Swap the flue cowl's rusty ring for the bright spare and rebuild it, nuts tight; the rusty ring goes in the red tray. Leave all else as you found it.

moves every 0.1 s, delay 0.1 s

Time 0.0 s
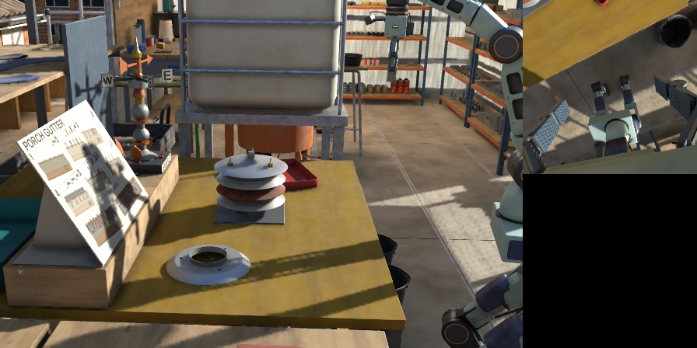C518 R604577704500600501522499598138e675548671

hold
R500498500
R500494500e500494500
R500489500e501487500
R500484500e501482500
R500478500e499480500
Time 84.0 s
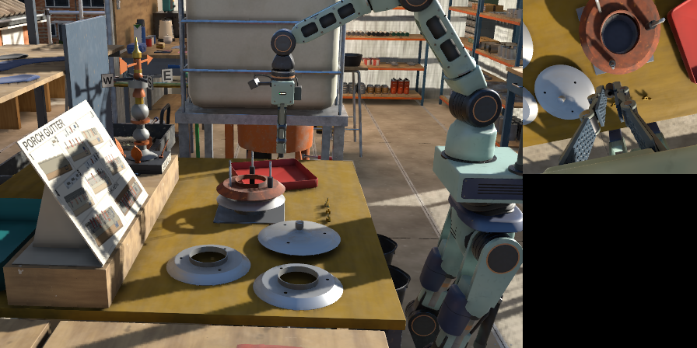C518 R523618655499600501501499600015e603513650

R534542496500499499500
R527546497500499499500
R523549497500498500500
R516550497
R511548499
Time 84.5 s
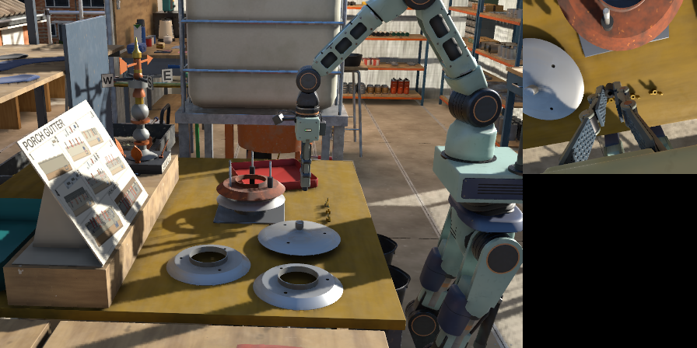C518 R539643653500600501498499600015e604512649

R505537500
R502524500
R501511501
hold
hold
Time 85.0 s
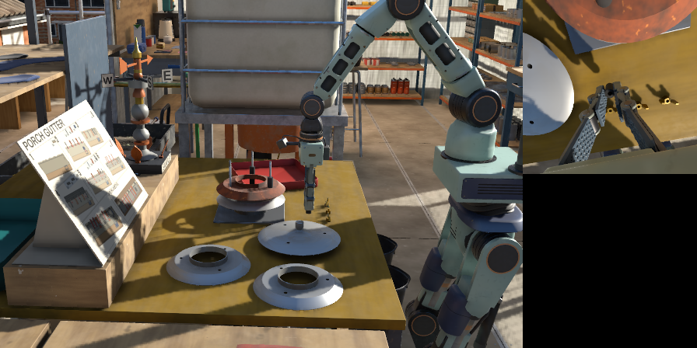C518 R541657654500600501498499600015e596519649

hold
R499503499
R500507500
R500510500
R500510500
R500508500
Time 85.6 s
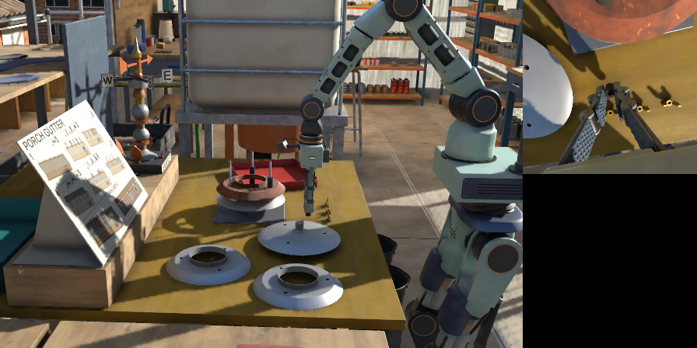C518 R541660654500600501498499600015e594520648

R500505500
R500503500
R500501500500500500515
hold
hold
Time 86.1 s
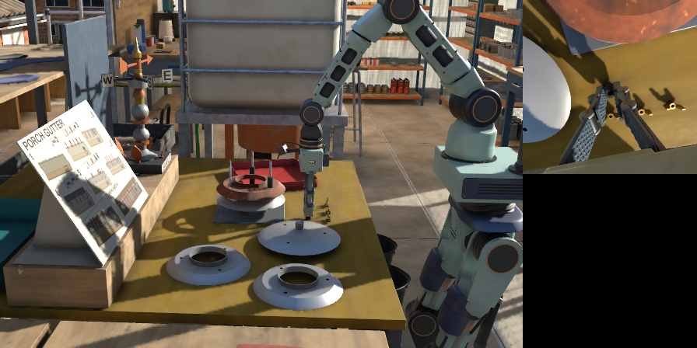C518 R541662654499600501498499600016e593521649

hold
R500498500
R500492500
R500482500
R498466502500501500500
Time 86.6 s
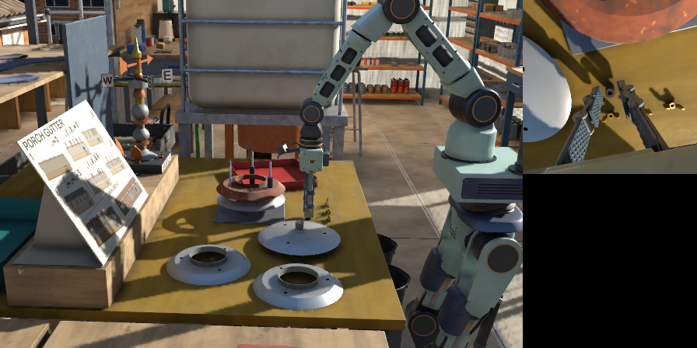C518 R541661654500600501498499600030e594521648

R496454503500502500500
R491449507500503500500
R485449511500504500500
R479452516500506499500
R473457520500506499500
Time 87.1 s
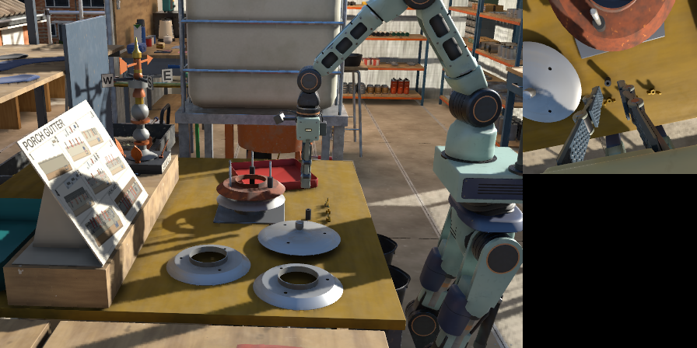C518 R537638656499600501503499600030e605512651

R467465525500506500500
R462474529500506500500
R458484532500506500500
R456494533500505500500
R456501534500505500500
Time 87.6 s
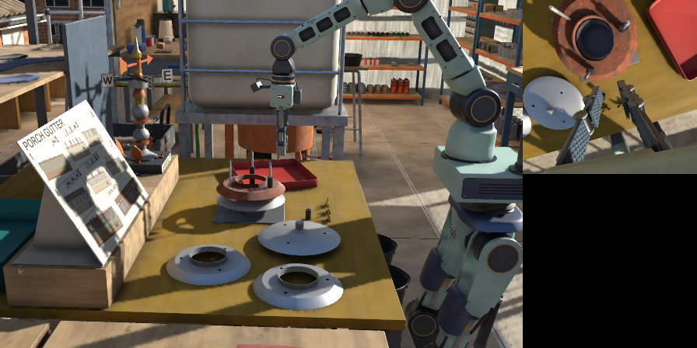C518 R519620670500600501514499599030e599516655

R460505532500504500500
R469505524
R480504515
R491501507
hold
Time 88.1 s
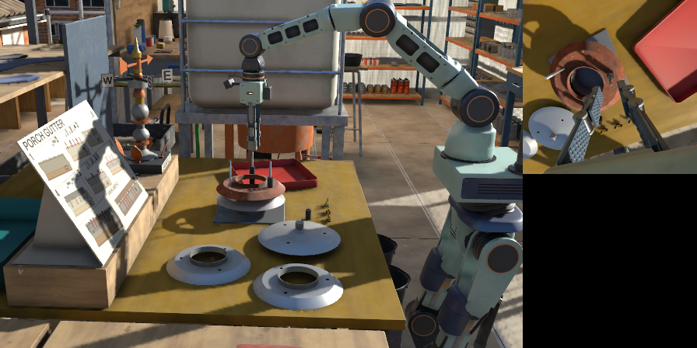C518 R501622684501600501519499598030e583531662

R500500500
hold
R500502500
R500509500
R500518500e496505496
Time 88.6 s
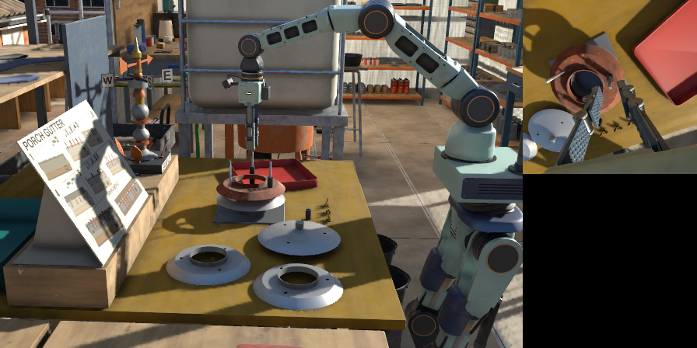C518 R500622684500600501519499598030e583531663

R500529500500501500500
R500535500
R500531500
R500523500
R500513500
